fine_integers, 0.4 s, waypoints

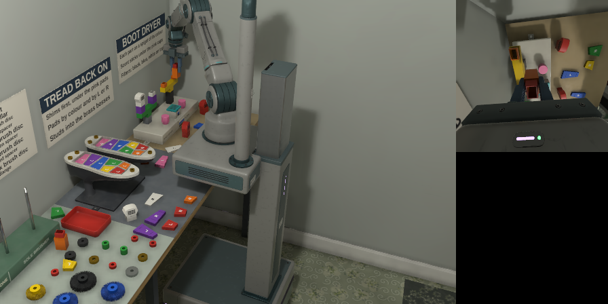R 494 -426 234, 0 1 -100, -100 -3 0, 26. Base. Camera -612 1588 1174, 32 -79 -52, -92 -39 3
49450,-42625,23380,-22506,21832,113,2573,0,0,0

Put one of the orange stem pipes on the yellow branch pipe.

51571,-47719,24494,-22759,21536,49,4,-28,0,0
